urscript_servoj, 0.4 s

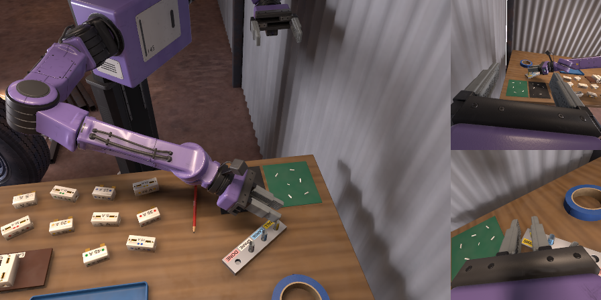R joints 112 67 50 95 35 15 60, 685 -360 70, 88 19 -44, 22 -98 0, 22. L joints 125 51 62 124 -20 14 120, 519 -8 273, 56 -83 -7, -83 -55 -4, 94. Torso joints 673. Camera 806 -788 707, -34 60 -72, 87 49 -1
servoj([1.9601, 1.1648, 0.8724, 1.6663, 0.6071, 0.2544, 1.0414]) # right
rq_move(194) # right
servoj([2.1775, 0.8915, 1.0886, 2.1673, -0.3521, 0.2446, 2.0984]) # left
rq_move(0) # left
set_torso([0.673])

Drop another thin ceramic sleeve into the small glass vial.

servoj([2.3500, 1.0305, 0.3047, 1.6958, 0.9302, -0.2758, 1.0251]) # right
servoj([2.1780, 0.8899, 1.0879, 2.1669, -0.3516, 0.2457, 2.0981]) # left
